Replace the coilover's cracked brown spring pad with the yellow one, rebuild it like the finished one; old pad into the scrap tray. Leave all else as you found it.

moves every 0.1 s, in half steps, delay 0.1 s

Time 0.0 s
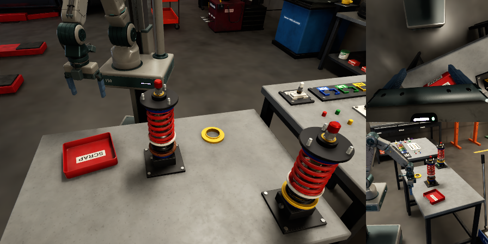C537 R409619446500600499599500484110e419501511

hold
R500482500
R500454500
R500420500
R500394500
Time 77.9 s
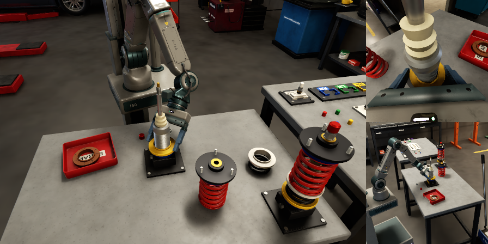C537 R483634389465564432411500546091e467529473

hold
hold
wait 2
R512494525
R529488552
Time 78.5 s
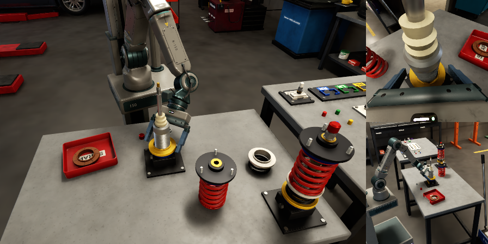C537 R483634390465564432411500546110e467529473

R552482575497498501500
R572482573497496503500
R598492542492488504500
R618500502490482505500
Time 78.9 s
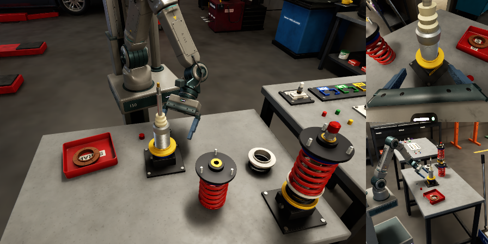C537 R495631404466563430410500544110e470527479

R628508479487480506500
R630508473485478506500
R629508475484478503500
R630506473484478503500e561554477
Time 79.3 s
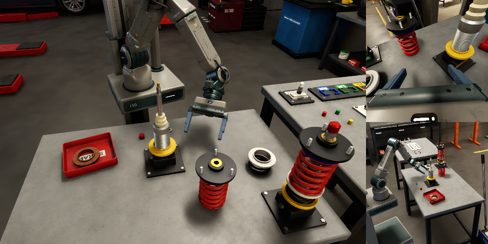C537 R521632400474555420405500531110e482534476

R632506474484478503500e560556478
R630506473484478503500
R629506475484478503500
R625506475485478501500
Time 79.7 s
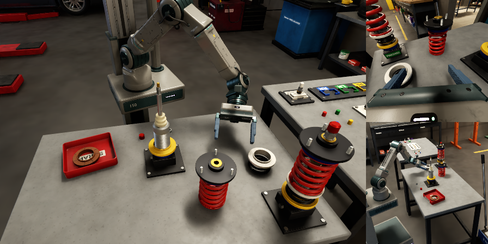C537 R548634395485545412401500517110e495545472

R605506479487480500500
R575502484491486501500
R541500493496492501500
R514500496
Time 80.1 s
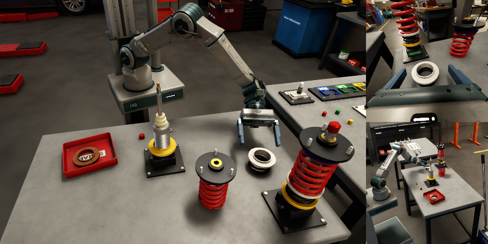C537 R567635391495538408400500505110e506556471

R501500498498498499500
hold
hold
hold
